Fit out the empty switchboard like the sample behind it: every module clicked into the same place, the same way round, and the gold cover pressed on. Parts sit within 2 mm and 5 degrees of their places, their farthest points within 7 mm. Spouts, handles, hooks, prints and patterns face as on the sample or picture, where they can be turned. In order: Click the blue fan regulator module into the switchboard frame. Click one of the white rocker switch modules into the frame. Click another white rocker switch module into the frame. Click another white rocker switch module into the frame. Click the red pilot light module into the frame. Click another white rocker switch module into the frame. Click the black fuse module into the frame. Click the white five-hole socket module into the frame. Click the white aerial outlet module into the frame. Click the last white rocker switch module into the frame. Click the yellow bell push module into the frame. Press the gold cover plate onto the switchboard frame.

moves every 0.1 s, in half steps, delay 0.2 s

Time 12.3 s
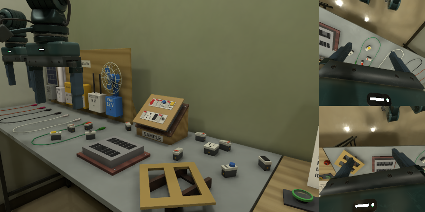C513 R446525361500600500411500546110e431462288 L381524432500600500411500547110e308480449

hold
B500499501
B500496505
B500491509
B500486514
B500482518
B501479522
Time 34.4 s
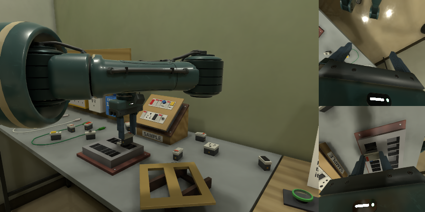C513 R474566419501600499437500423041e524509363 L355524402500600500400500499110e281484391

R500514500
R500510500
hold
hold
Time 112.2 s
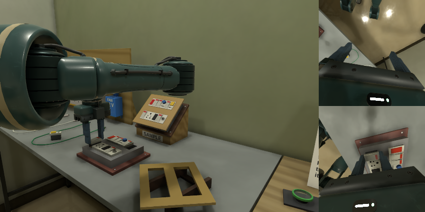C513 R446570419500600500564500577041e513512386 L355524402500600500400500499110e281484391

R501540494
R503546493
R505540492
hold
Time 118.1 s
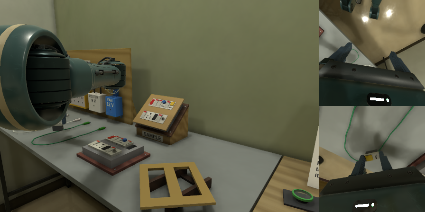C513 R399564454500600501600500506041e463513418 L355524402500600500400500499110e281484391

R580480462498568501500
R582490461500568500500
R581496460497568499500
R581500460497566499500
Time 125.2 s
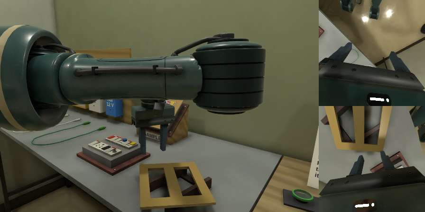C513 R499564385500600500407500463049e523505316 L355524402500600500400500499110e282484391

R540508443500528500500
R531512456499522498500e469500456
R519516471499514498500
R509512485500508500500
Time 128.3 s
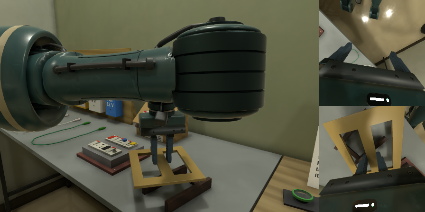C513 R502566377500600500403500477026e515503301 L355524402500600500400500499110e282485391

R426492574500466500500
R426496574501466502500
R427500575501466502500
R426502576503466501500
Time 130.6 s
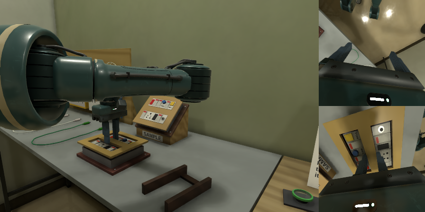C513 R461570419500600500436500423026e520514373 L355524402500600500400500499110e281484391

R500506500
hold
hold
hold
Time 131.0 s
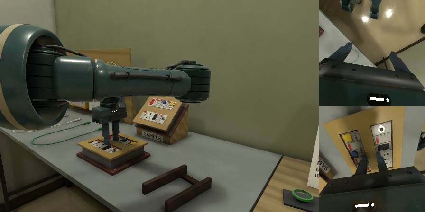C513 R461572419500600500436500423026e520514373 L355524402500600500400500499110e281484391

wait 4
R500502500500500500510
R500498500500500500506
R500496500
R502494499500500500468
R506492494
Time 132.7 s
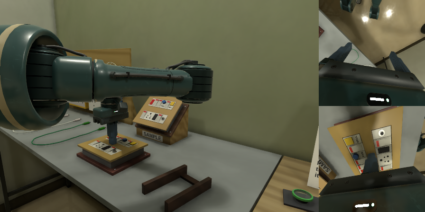C513 R462572417501600500436500423000e521514371 L355524402500600500400500499110e281484391

R503532493498500501500
R502538492
R503540491
R503542491
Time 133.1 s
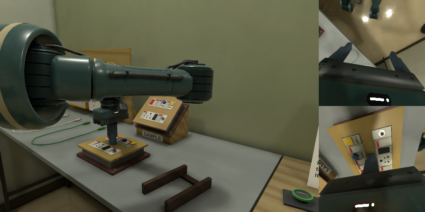C513 R462572417500600502436501423000e521514370 L355524402500600500400500499110e281484391

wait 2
R501516494
R501488497496500500540
R501456497497500499540
R498428501500500500540
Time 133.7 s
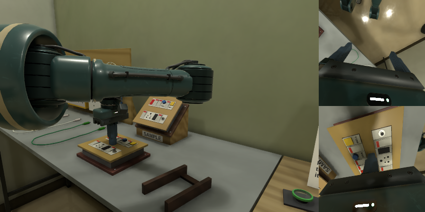C513 R462572417500600501436501423000e521515371 L355524402500600500400500499110e281484391

R498422501500500500540
R501422502500500500540e499472506 Le500500500
R500432500500500500540
R500446500500500500540
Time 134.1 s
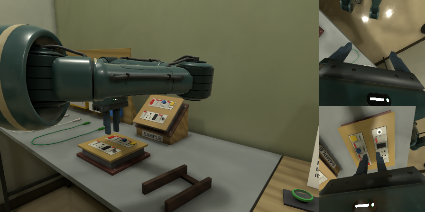C513 R462561417500600500436500423024e521512371 L355524402500600500400500499110e282484391

R501466502500500500540
R500480500500500500540
R500492500500500500540
R500498500500500500537
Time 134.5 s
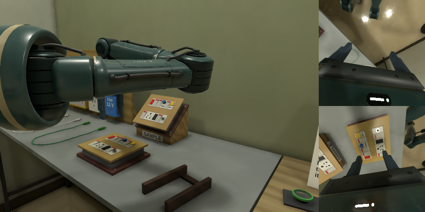C513 R462547417500600500436500423064e521507373 L355524402500600500400500499110e282484391

hold
hold
hold
hold
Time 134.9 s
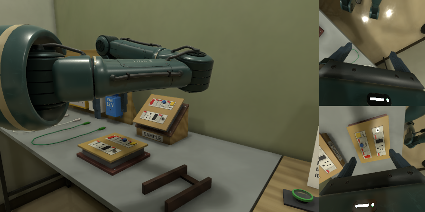C513 R462546417500600500436500423100e520507373 L355524402500600500400500499110e282484391

hold
hold
hold
hold
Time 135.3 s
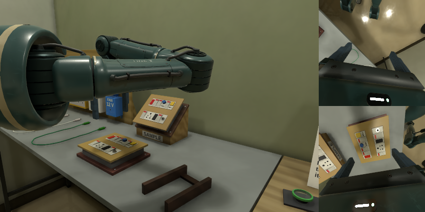C513 R462546417500600500436500423110e520507373 L355524402500600500400500499110e282484391

hold
hold
hold
hold
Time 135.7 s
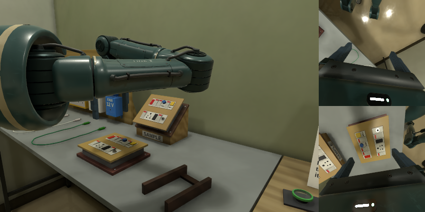C513 R462546417500600500436500423110e520507373 L355524402500600500400500499110e282484391

done
